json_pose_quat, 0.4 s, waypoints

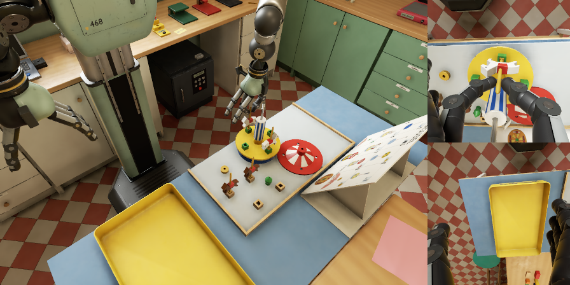R 425 -297 397, 0 0 -100, 0 100 0, 126, tips 0 -75 145, 23 74 147, 0 74 147, -23 74 147. L 431 285 164, -1 -6 -100, 12 99 -6, 4, tips 0 12 145, 23 -87 140, 0 -10 147, -23 -87 140. Base. Camera 913 -256 811, -52 40 -76, 62 78 -2
{"right": {"position": [0.425, -0.297, 0.397], "rotation": [0.001, 0.000, -1.000, 0.000], "gripper": 0.126, "thumb": [0.000, -0.075, 0.145], "index": [0.023, 0.074, 0.147], "middle": [0.000, 0.074, 0.147], "ring": [-0.023, 0.074, 0.147]}, "left": {"position": [0.431, 0.285, 0.164], "rotation": [0.004, -0.058, -0.998, 0.031], "gripper": 0.004, "thumb": [0.000, 0.012, 0.145], "index": [0.023, -0.087, 0.140], "middle": [0.000, -0.010, 0.147], "ring": [-0.023, -0.087, 0.140]}, "base": [0.000, 0.000, 0.000]}

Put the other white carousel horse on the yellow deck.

{"left": {"gripper": 0.018, "thumb": [0.000, 0.019, 0.145], "index": [0.023, -0.095, 0.135], "middle": [0.000, -0.017, 0.147], "ring": [-0.023, -0.095, 0.135]}}
